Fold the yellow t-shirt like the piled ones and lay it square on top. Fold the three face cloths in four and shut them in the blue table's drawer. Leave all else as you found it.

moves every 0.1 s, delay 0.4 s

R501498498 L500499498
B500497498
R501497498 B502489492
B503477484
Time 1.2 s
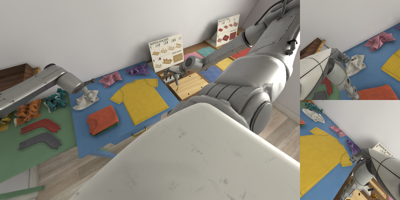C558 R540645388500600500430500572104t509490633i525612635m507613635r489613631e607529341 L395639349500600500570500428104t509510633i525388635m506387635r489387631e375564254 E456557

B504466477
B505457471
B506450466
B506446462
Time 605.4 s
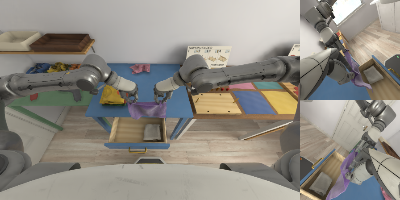C555 R514610326496600499400496501000t517542633i518562634m507548568r489547560e625546309 L476610327503600500400503501000t517457633i517437635m507452568r489453560e366562300 E500554

Rt501513495 Lt501487495
Rt501513495 Lt501487495
Rt501513495 Lt501487495
Rt501513495 Lt501487495
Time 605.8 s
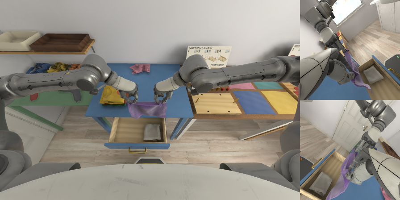C555 R514610326496600499400496501000t517542633i518562634m507548568r489547560e625546309 L476610327503600500400503501000t517457633i517437635m507452568r489453560e366562300 E500554

Rt501513495 Lt501487495
Rt501513495 Lt501487495
Rt501513495 Lt501487495
Rt501513495 Lt501487495
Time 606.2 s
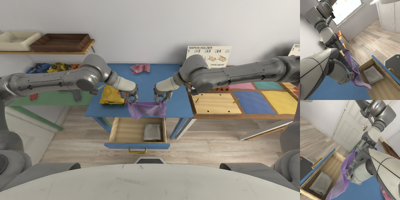C555 R514610326496600499400496501000t517542633i518562634m507548568r489547560e625546309 L476610327503600500400503501000t517457633i517437635m507452568r489453560e366562300 E500554

Rt501513495 Lt501487495
Rt501513495 Lt501487495
Rt501513495 Lt501487495
Rt501513495 Lt501487495
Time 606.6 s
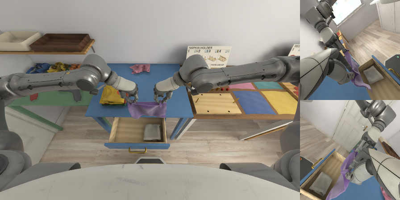C555 R514610326496600499400496501000t517542633i518562634m507548568r489547560e625546309 L476610327503600500400503501000t517457633i517437635m507452568r489453560e366562300 E500554

Rt501513495 Lt501487495
Rt501513495 Lt501487495
Rt501513495 Lt501487495
Rt501513495 Lt501487495
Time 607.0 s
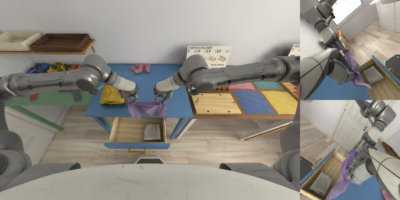C555 R514610326496600499400496501000t517542633i518562634m507548568r489547560e625546309 L476610327503600500400503501000t517457633i517437635m507452568r489453560e366562300 E500554

R500503497t501513495 L500503498t501487495
R500510494t501513495 L499511494t501487495
R499517493t501513495 L498517492t501487495
R499520493501500500500t501513495 L498520493t501487495
R499520495t501512495 L498521495t501487495
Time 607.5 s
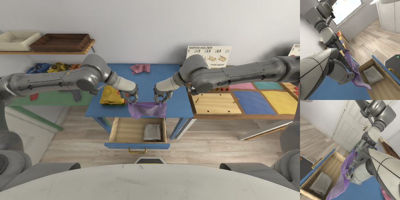C555 R514610326496600499400496501000t517542633i518562634m507548568r489547560e625546309 L476610327503600500400503501000t517457633i517437635m507452568r489453560e366562300 E500554

R499520497t501512495 L498522497t501487495
R499521499t501513495 L498521499t501487495
R499522500t501513496 L498521501t501487495
R499522502t501513496 L498521503t501487495
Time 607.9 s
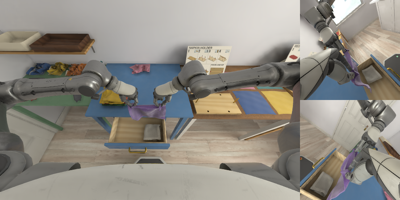C555 R513616324496600500400496501000t517542633i518562634m507548568r489547560e625551309 L475616325503600500400503501000t517457633i517437635m507452568r489453560e366566298 E500554

R500521504t501513495 L498521504t501487495
R500518507t501513495i502485495 L499518508t501487495
R500513513t501513495 L500513513t501487495
R501509517t501513495 L500509517t501487495
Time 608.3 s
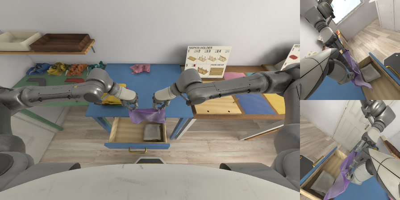C555 R513625324496600500400496501000t517542633i518562634m507548568r489547560e624559309 L475625324504600500400504501000t517457633i517437635m507452568r489453560e366572296 E500554

R501507519t501513495i502484494 L500507519t501487495
R501506520t501513495 L500506520t501487495
R501505520t501513495 L500505520t501487495
R501505520t501513495 L500505520t501487495
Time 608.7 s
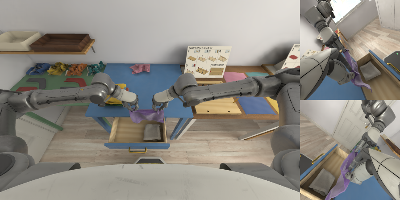C555 R512632328496600500400496501000t517543633i518563635m507548568r489547560e623563310 L474632328504600500400504501000t517457633i517437635m507452568r489453560e367576296 E500554

R501505520t501513495 L500505519t501487495
R501506520t501513495 L500506519t501487495
R501506520t501513495e491496508 L499506520t501487495
R501506519t501513495 L500506520t501487495
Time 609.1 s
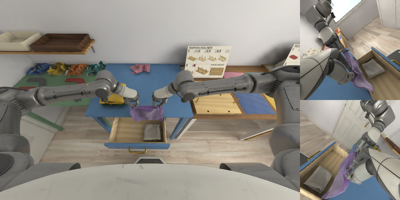C555 R513635336496600500400496501000t517542633i517562635m507548568r489547560e620562312 L474635336504600500400504501000t517457633i517437635m507452568r489453560e370576299 E500554

R501505520t501513495 L500505520t501487495
R501505520t501513495 L500505520t501487495
R502505520t501513495 L500505520t501487495
R502506519t501514495 L500505520t501487495
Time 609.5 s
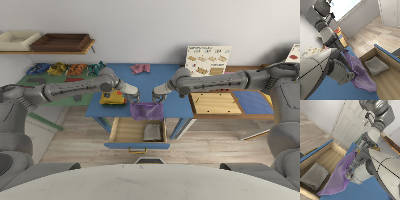C555 R513637345496600500400496501000t517542633i517562635m507548568r489547560e617561315 L474637345504600500400504501000t517457633i517437635m507452568r489453560e373577302 E500554

R501505519t501514495 L500505520t501487495
R501505519t501513495 L500506520t501487495
R502506520t501514495 L500506519t501487495
R502507519t501514495 L501506519t501487495
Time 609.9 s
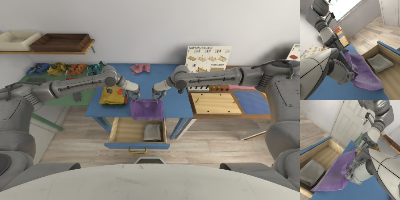C555 R513639353496600500400496501000t517542633i517562635m507548568r489547560e614561317 L475639354504600500400504501000t517457633i517437635m507452568r489453560e377578306 E500554

R502506519t501514495 L501506520t501487495
R502506519t501514495 L500506520t501487495
R502507520t501514495e486506507 L500507519t501487495
R502507519t501514495e486505507 L501507519t501487495
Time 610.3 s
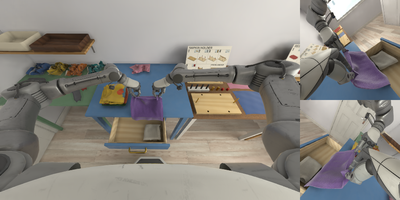C555 R513642362496600500400496501000t517542633i517562635m507548568r489547560e610563320 L475642362504600500400504501000t517457633i517437635m507452568r489453560e382579309 E500554

R501507519t501514495 L500507519t501487495
R502507519t501514495 L500507519t501487495e517501511
R502508519t501514495 L500507519t501487495
R502506515t501514495 L501506515t501487495
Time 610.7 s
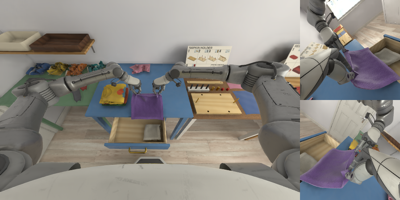C555 R514645370496600500400496501000t517542633i517562635m507548568r489547560e606565322 L475645370504600500400504501000t517457633i517437635m507452568r489453560e387580313 E500554

Rt501514495 L500503508t501487495
R501500501t501514495 Lt501487495
Rt501514495 Lt501487495
Rt501514495 Lt501487495
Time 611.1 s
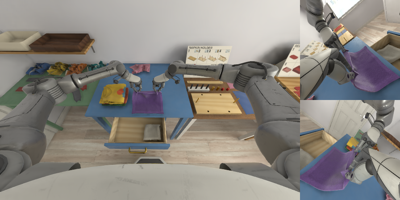C555 R514647379496600500400496501000t517543633i517562635m507548568r489547560e600568324 L476647379504600500400504501000t517457633i517437635m507452568r489453560e393581317 E500554

Rt501514495 Lt501487495
Rt501514495 L499501500500500500500t501487495
Rt501514495 Lt501487495
Rt501514495 L500500499t501487495
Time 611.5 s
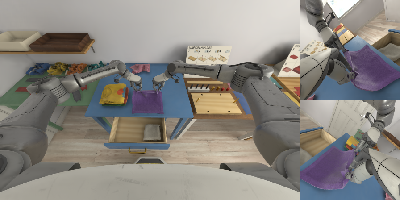C555 R514648381496600500400496501000t517543633i517563635m507548568r489547560e599569324 L476648381504600500400504501000t517457633i517437635m507452568r489453560e395581317 E500554

Rt501514494 Lt501487495
Rt501514494 Lt501487495
R501501498t501514495 L499500498t501487495
R502504494t501514495 L499504494t501487495
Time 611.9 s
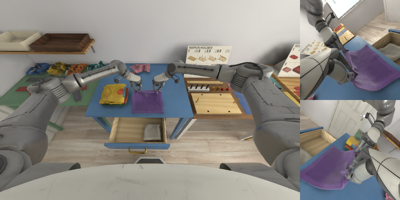C555 R514648381496600500400496501000t517543634i517563635m507548568r489547560e599569324 L476648381504600500400504501000t517457633i517437635m507452568r489453560e395582317 E500554

R502508489t501514495 L499508489t501487495
R502510487t501514495 L499510487t501487495
R502510486t501514495 L499510486t501487495
R503510486t501514495 L499510486t501487495
R502510485t501514495 L499510486t501487495
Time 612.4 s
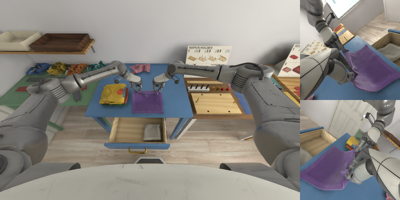C555 R514649379496600500400496501000t517543633i517563635m507548568r489547560e599569324 L476649379504600500400504501000t517457633i517437635m507452568r489453560e394582317 E500554

R502510485t501514495 L499510485t501487495
R502509485t501514495 L499510484t501487495
R502509485t501514495e502502498 L499509485t501487495
R501509485t501514495 L499509486t501487495
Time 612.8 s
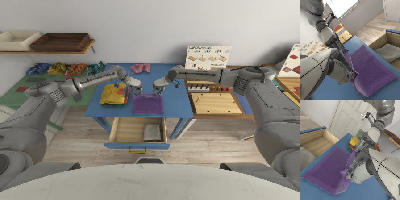C555 R515654374496600500400496501000t517543633i517563635m507548568r489547560e602571322 L476653374504600500400504501000t517457633i517436635m507452568r489453560e392584314 E500554

R501509486t501514495 L499510485t501487495
R502510485t501514495 L499510485t501487495
R502509485t501514495 L499509485t501487495
R502509485t501514495 L499509486t501487495
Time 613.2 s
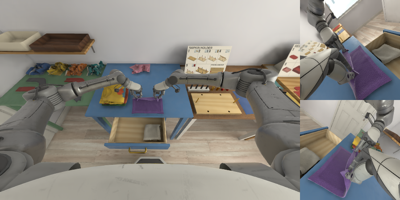C555 R515657368496600500400496501000t517543634i517563635m507548568r489547560e604572321 L476657369504600500400504501000t517457633i517436635m507452568r489453560e389587312 E500554

R501510485t501514495i503483494 L498510486t501487495
R501510485t501514494 L498510486t501487495
R501510485500501499500t501514495 L498510486500501501500t501487495
R502510485t501514495 L499510486t501487495
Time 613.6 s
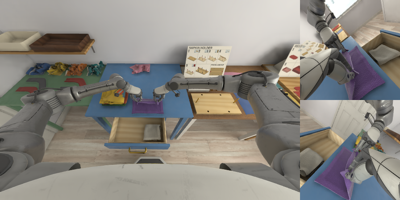C555 R515661363496600500400496501000t517543634i517563635m507548568r489547560e606574319 L476661363504600500400504501000t517457633i517436635m507452568r489453560e387589309 E500554

R502511486t501514495 L499511486t501487495e497504495
R502511486t501514495 L498511486t501487495e497504495
R501511486t501514495 L498511487t501487495e498505495
R501511487t501514495 L499512487t501487495
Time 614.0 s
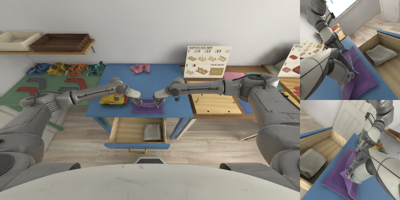C555 R515665357497600500400497501000t517543634i518563635m507548568r489547560e608576317 L476665358504600500400504502000t517457633i517436635m507452568r489453560e386591306 E500554

R502513487t501514494 L499513488t501487495
R502513489t501514494 L499512489t501487495
R502508493t501514494i502482493 L499507493t501487495
Rt501514495 L499503497t501488495
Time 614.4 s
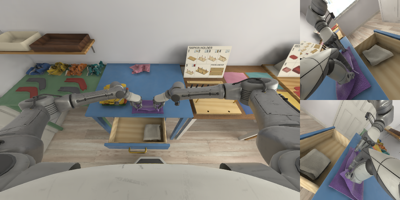C555 R515669352497600500400497502000t517543634i518563635m507548568r489547560e609579315 L476669353503600500400503502000t517457633i517436635m507452568r489453560e384593304 E500554

Rt501514495 Lt501488495
Rt501514495 Lt501487495
Rt501514495 Lt501487495
R501501499t501514495 L499501498t501488496
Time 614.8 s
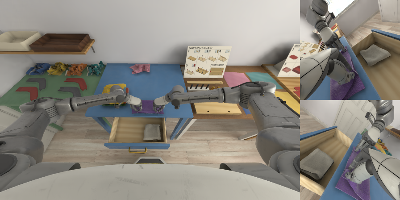C555 R515673349497600500400497502000t517544633i517563635m507548568r489547560e610582314 L476673349504600500400504502000t517457633i517436635m507452568r489453560e384596302 E500554

R501503499t501514495 L498503498t501488496
R502505499t501514495 L498505499t501487495
R502505499500501500500t501514495e498500501 L498506499t501488495
R502504499t501514495 Lt501488495
Rt501514495 L498503499t501488495
R502502498t501513494 Lt501488495
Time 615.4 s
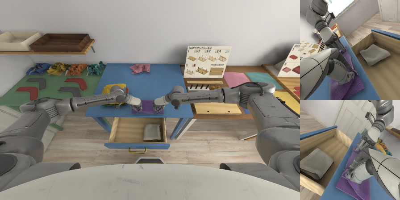C555 R515674349497600500400497502000t517544634i517563635m507548568r489547560e610583314 L476674349504600500400504502000t517457633i517436635m507452568r489453560e384596301 E500554

Rt501513494 Lt501488495
Rt501513495 Lt501488496
Rt501514495 L500499499500500500500t501488496
Rt501514495 Lt501488496
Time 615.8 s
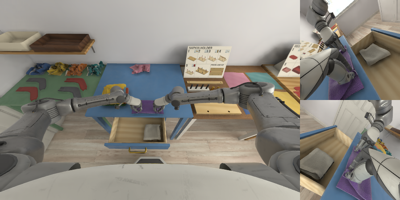C555 R515675349496600500400496502000t517544634i517564635m507548568r489547560e609583314 L476675350504600500400504502000t517457633i517436635m507452568r489453560e384597301 E500554

Rt501514495 Lt501488495
Rt501514495 Lt501488495
Rt501514495 L500499499500500500500t501488495
Rt501514495 Lt501488495
Rt501513495 Lt501488495
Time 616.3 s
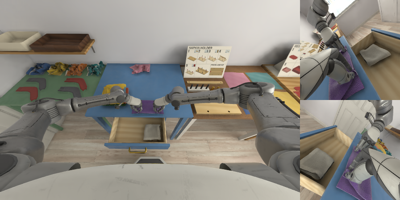C555 R515675349496600500400496502000t517544633i517563635m507548568r489547560e609583314 L476675349504600500400504502000t517457633i517436635m507452568r489453560e384596301 E500554

Rt501513495 Lt501488496
Rt501513495 Lt501488496
Rt501512495i503483494m500500501 L499501499t501489496i503515495m500500501
R502502498t500505498i502490497m500500502r501498504 L497503499501500501500t500496498i502509497m500500502r500502504
R502503498500499499500t499496500i500498499m499499508r500499507 L496504499t499504501i500502500m499501508r500501506
Rt499492501i500501500m499497509r501498509 L497503499t499507501i499499500m499503509r500503508
Rt499492501i500501500m499499509r500498507 L498502499500499501500t498508502m499501509r500502507
R502502499t499494501 Lt499507502r500501505
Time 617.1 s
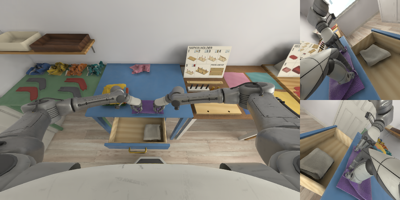C555 R515675349496600500400496502000t517544633i517563635m507548568r489547560e609583314 L476675349504600500400504502000t518456633i517436635m507452568r489454560e384596301 E500554

Rt499496501m500502503 Lt499506501
Rt499496501m500501502r500500501 Li500502500m500499502
Rt499495501
Rt499494500i499500499 Lt500504500i500501499
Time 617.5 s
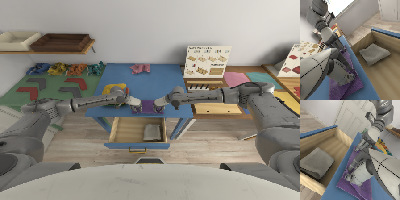C555 R515675349497600500400497502002t516538634i517566636m506546578r489544570e609583314 L475675350504600500400504502003t516462634i517433636m507454578r489457569e384597301 E500554

R502502498i499499499 L498502499t500502500i500501499
R503502498t499492500i499502499 L497502499t499504500i499499499
R504502499t499493501 L497502499
R503501499t499493501i499503500 L497501499i500498500
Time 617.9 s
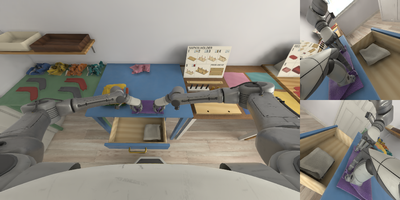C555 R516675349497600500400497502004t516536634i517567636m507547580r489543571e609583314 L475675350503600500400503502007t516467635i517433636m507453580r489456571e384597301 E500554

R503501499i499503500 L497501499t500499500
Rt499495500i499503499 L497502499t500501500i500497500
R503501499t500498500 L497502499t500499500i500499499
Rt500496500i500503500 Lt500503500i500497499
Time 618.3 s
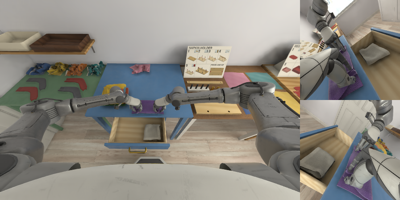C555 R516676349497600500400497501014t515529634i516570635m507547581r489543571e610583314 L474675349503600500400503501013t515470634i516430635m507453581r489456571e383596301 E500554

R503501498t499496500i500504500 L498501499t500501500i500500499
L498501499t500504500i500498500
R502500499t499496499i500504500 L497501499
R502500499 Lt499504500i499497500
